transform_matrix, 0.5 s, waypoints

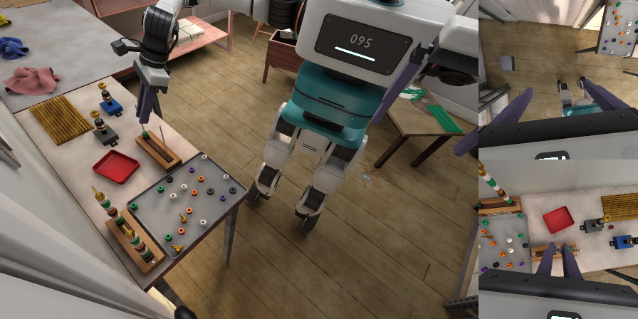R 468 -462 174, 33 -18 -93, -49 -87 0, 20. L 380 159 393, 0 0 -100, 0 -100 0, 128. Base. Camera 802 9 667, -56 -25 -79, -49 87 8
right matrix: 0.807 -0.488 0.333 0.468 -0.453 -0.873 -0.182 -0.462 0.380 -0.004 -0.925 0.174; gripper: 0.020
left matrix: 1.000 0.001 -0.001 0.380 0.001 -1.000 -0.001 0.159 -0.001 0.001 -1.000 0.393; gripper: 0.128
base: 0.000 0.000 0.000

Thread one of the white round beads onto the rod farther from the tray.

right matrix: 0.808 -0.489 0.328 0.433 -0.453 -0.872 -0.184 -0.504 0.376 0.000 -0.927 0.201; gripper: 0.016
left matrix: 1.000 0.001 0.000 0.380 0.001 -1.000 0.000 0.159 0.000 0.000 -1.000 0.393
